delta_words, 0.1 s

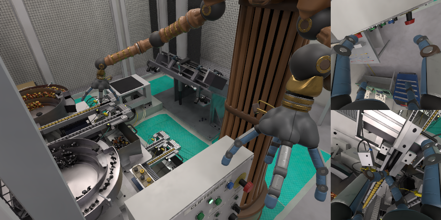R -524 843 1330, -22 97 -7, 29 0 -96, 1, tips 0 -9 178, 126 0 172, 0 11 179, -126 0 172. L 241 458 336, -23 92 -33, 40 40 83, 195, tips 0 110 179, 110 0 179, 0 -110 179, -110 0 179. Base. Camera 1220, -3 58 81, 100 5 0

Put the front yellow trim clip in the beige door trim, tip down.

R up 12 tipaway 0 close 1t500503498i500500500m500495497r500500500 L right 0i500500500 B500500500
